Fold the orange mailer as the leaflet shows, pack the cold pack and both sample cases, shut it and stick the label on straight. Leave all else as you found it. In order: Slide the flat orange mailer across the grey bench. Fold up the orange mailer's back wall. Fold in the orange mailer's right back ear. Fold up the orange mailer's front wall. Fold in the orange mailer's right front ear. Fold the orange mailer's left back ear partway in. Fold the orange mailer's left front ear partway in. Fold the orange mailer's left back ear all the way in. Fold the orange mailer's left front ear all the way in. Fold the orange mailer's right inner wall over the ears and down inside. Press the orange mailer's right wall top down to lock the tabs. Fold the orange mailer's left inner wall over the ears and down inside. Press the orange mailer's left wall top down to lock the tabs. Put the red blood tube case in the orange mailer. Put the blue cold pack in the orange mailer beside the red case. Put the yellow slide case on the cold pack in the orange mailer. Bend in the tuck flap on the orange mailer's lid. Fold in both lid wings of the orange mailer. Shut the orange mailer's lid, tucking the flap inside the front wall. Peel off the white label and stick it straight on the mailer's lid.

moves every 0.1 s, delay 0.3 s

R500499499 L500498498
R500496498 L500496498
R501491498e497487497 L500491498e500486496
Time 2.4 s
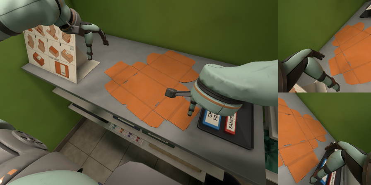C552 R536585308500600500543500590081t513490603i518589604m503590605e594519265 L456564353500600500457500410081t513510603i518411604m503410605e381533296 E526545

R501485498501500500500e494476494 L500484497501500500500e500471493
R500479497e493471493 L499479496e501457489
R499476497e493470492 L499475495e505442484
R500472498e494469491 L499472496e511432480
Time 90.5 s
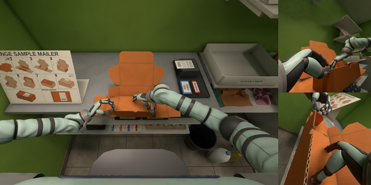C555 R500658341498600502416497554081t512490602i518589604m503590605e580605287 L464642327591541508480558421003t513465600i517453602m503446603e381586275 E500554

L517508492499518500500t499499500i500506498m500505499
Rm504490503 L518510491499517500500t498502502i500505499m500504500
L518512491500516501500t497500501i500507498m500505499
Rt502504501m504493503 L516514491500514501500t496502502m500505499
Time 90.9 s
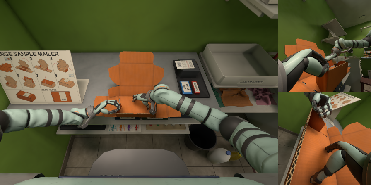C555 R500658341498600502416497554081t512490602i518589604m503589605e580605287 L470643324590540484461559429000t517459599i517451604m503448604e388585284 E500554

Rt503503501m503495503 L514515492499511500500t494504503i499507498
Rm502496503 L512514494499506500500t492508505i499506499m500505499
Rt504502501m502497502 L512514496t490510505i499504499m499505499
Rt504502501m503498502 L510513498t489513506i500503500m499505499
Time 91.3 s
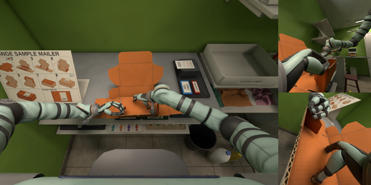C555 R500658342498600503416497554081t511492603i518589604m504585606e580605288 L474645321584541464446559440000t523455597i518450604m504447605e396585293 E500554

Rt505502500m503499501 L507511501499498501500t488515506i500501499
Rt505501500 L501505507499492501500t488516507i500501500m498506498
Rm502499501 L495500511499486501500t488517507
Rt505500501m502499502 L490497511499482500500i501500500m499504498e481498484
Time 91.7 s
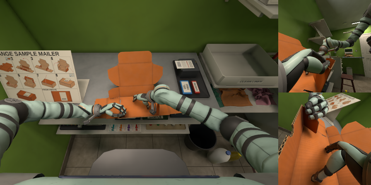C555 R500658342498600503416497554081t511494603i518589604m504586606e580605288 L476646319583540461444559442000t525453597i517451605m505444607e398587294 E500554

Rm501500502 L485496509499481500500t489515506
Rt505501500 L480496506499481500500t490513504i500498500
Rm500501501 L478496505500481499500t490517504i500496500m500497500
Rm500502501 L476497504500481499500t490523502i500490500m500492500
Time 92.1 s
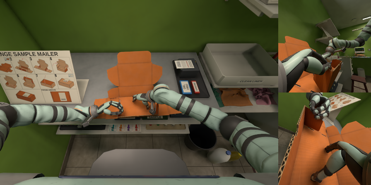C555 R499658341498600502416497554081t513494603i518589604m505587606e579605287 L472643322589541479456559432000t522460600i518451605m503449605e391585289 E500554

Rm499502501 L475497506498483499500t491529500i500486500m500487500
Rm499502501 L475494514493490496500t491533498i500483501m500484501
Rm499503501 L478491520488496492500t492535495i500482500m500482500
L489492518486499490500t500520498i500482500m500482500
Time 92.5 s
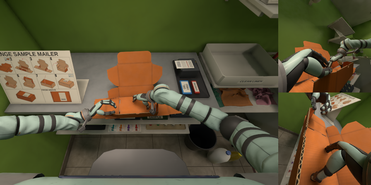C555 R499658341498600502416497554081t514494603i518589604m505587606e579605287 L464641325591541501475559423013t516472604i518447605m504446605e382585278 E500554

L499494514486499490500t504508501i500482499m500482500
Rm499504501 L504496510486499491500t505501502i500487499m500485500
Rm499505501 L506497508486499491500i500492499
L507497509486499490500
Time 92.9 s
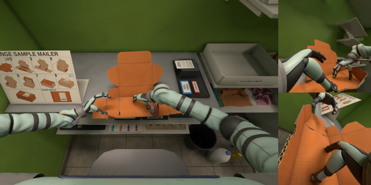C555 R500658341498600502415497553081t513494603i518589604m504587606e579605287 L457638332595530503488546412076t509510602i518422606m504422605e380582278 E500554

Rm498506500 L507497509486499490500
L507497508486499491500
Rm498507500 L509497510487499491500
L516498514490500493500
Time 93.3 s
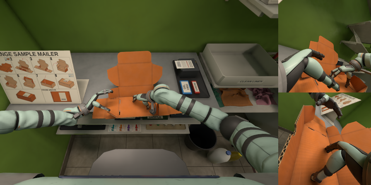C555 R500658341498600502415497553081t513494603i518589604m504587606e579604287 L459636335599516499495527404081t513510603i518412604m503411605e382582281 E500554

L521499516494500497500
Rm499508500 L514500511
Rt502500500 L504500505
hold
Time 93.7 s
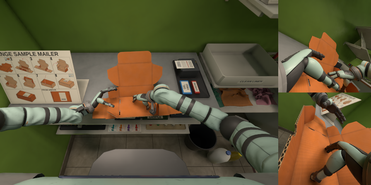C555 R500658341498600502415498553081t515494603i518589604m503588605e579605288 L465634340600504498497511401081t513510603i518412605m503410605e386583285 E500554

Rm498509500 L499500501500500499500
Rt501500500
hold
Rt501500500m498510499 L500500502
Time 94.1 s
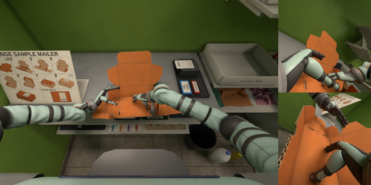C555 R499658341498600502415498553081t515494603i518589604m504588605e579605287 L468634341600504498498510401081t513510603i518412605m503410605e388584287 E500554

hold
Rt500500501
L500500503
Rm500501500 L500500502
Rt500502500m501499500
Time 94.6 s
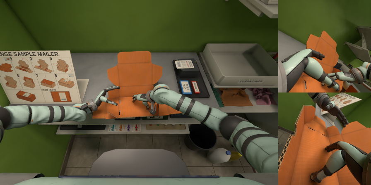C555 R499658341499600501416498553081t515494603i518589604m503594605e579604288 L468634341600503498498510401081t513510603i518412605m503410605e388584287 E500554

Rt499502500m501497501
Rm501496502
Rm501494502
Rm501493503
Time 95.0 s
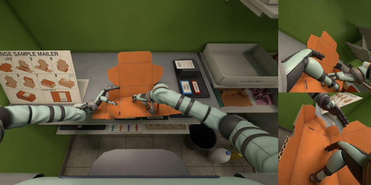C555 R499658341500600500416499554081t515493603i518589604m502597604e579604288 L468635342600503498498510401081t513510603i518412605m503410605e389584286 E500554

Rt498502501m501491503
Rm502490503
Rm502489503
Rt498503500m502488503
Rt497503500m502487503
Rm502486503
Rm502485503
Rm502484503
Rt496504500m502483503
Rm502481503
Rm502480503
Rm502479503
Rt495504500
Rt495504501m502480503
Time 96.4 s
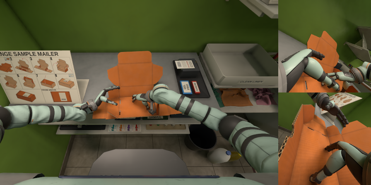C555 R499658341499600501416499554081t514491602i518589604m503595604e579605287 L468635341600503498498510401081t513510603i518412605m503410605e389584286 E500554

Rm502481503
Rm502482503
Rt495504500
Rm502488503
hold
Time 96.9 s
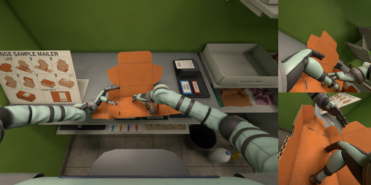C555 R499658341498600502416497554081t514491602i518589604m504588605e579605287 L468635342600503498498510401081t513510603i518412605m503410605e389584286 E500554

Rm501490502
Rm501490502
Rm501491502
Rt498502501m501492503
Rm501493503
Rm501494503
Rm501495502
Rt499502500m501496502
Rm501496502
Rm501497502
Rm501498502
Rt500501500m501498502
Rm501499502
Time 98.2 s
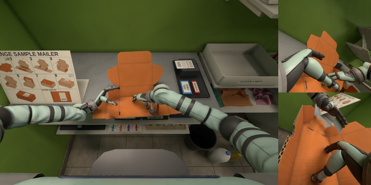C555 R499658341498600502416497554081t512494603i518589604m504586606e579605287 L468635342600503498498510401081t513510603i518412605m503410605e389584287 E500554

Rm501500501
hold
Rt500501500m501501501
Rt501500500
Rm500502501
hold
Rm500503501
hold
Rt502500500m500504501
hold
Rm500505501
hold
Rm500505501
Rt502500501m500506501
Rt503500501
Rm500507500 L501500502
Rt503499500 L506500503499498502500
L512501504499497503500e501507496
Rm499508500 L517501505499496504500e502514490
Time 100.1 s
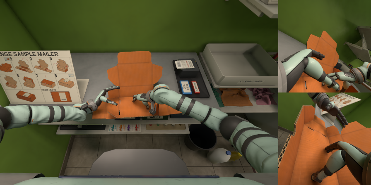C555 R499658341498600502416497554081t513495603i518589604m504588606e579605287 L468634342600503498498510401081t513510603i518412605m503410605e388584287 E500554

Rt503499500 L519499507499494505500e502519485
Rm499509500 L518497509498493506500e502522481
Rt504499500 L515495509496494508500e503524476
Rm499509499 L508492509495495509500e503525471
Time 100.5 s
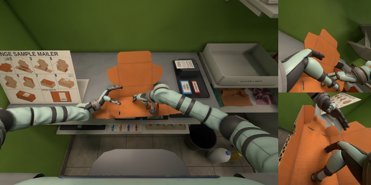C555 R499658341498600502416498554081t513495603i518589604m504588606e579604287 L473635343600507502501509400081t513510603i518412605m503410605e389588285 E500554

Rm499509499 L498490508495496509500e503525467
L487489505495497509500
L477488500496499509500e503522461
L468488495497500510500e503518461
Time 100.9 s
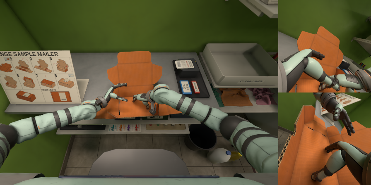C555 R499658341498600502415498553081t513496603i518589604m504590606e579604287 L479633347598519510510504401081t513510603i518412605m504410605e390598275 E500554

Rt505500500m500500501 L463490491498501510500e504514462
Rm500498501 L460492488499502510500e504511465
Rm500497501 L461494485500503509500e503508468
Rm500496501 L466496485500502508500e503506474
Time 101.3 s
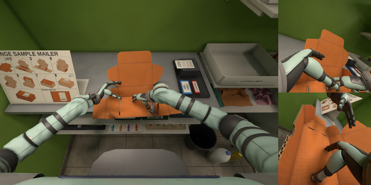C555 R500658341499600501415499553081t513494603i518589604m503596604e579604288 L470629346594534510511500401081t513510603i518412605m504410605e392607258 E500554

Rm500495501 L475497488500502507500e503503481
Rm500494502 L485498493e502501489
Rm500492502 L494499497500500502500e501501495
Rm500492502 L499500500
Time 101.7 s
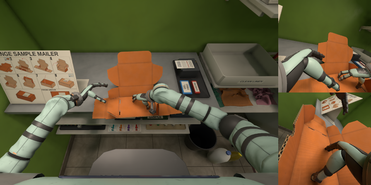C555 R500658341499600501415499553081t513494603i518589604m503596604e579604288 L453627339588546507508500400081t513510603i518412605m504410605e393611243 E500554

Rt506500500m501491502
Rm501490503
Rm501489503
Rm501488503
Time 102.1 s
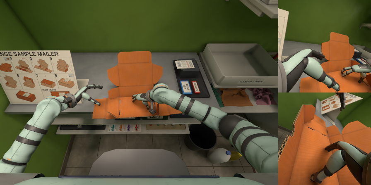C555 R499658341499600501415499553081t513494603i518589604m503595604e579604288 L448627337586550507507500400081t513510603i518412605m504410605e394611240 E500554

Rm500487503 L502499500
Rm500486503 L502498499
Rt505501500m500485503 L502498499
Rm501484504
Rm501483504
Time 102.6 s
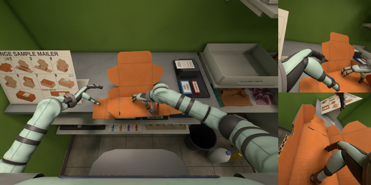C555 R499658341499600501415499553081t513493602i518589604m503594604e579604288 L448627337586550507507500400081t513510603i518412605m504410605e394611240 E500554

Rt504502501m501482504
hold
Rm501481503
Rm501480503
hold
Rm501479502
hold
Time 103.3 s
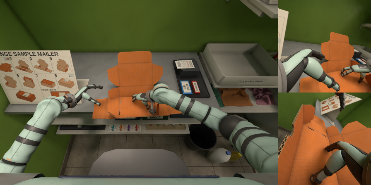C555 R499658341498600501415498553081t513492602i518589604m503593605e579604287 L449626336586550507507500400081t513510603i518412605m504410605e394611240 E500554

Rm501478502
hold
Rm501479502
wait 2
Rm501483502
hold
Rt503502500m501486503
Rm501487503
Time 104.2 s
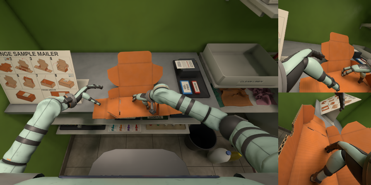C555 R499658341498600502416497553081t513492603i518589604m503586605e579604287 L449626336586550507507500400081t513510603i518412605m504410605e394611240 E500554

Rm501488503
Rm501489503
Rm501489503
Rm501490502
Rm501491502
Rm501492502
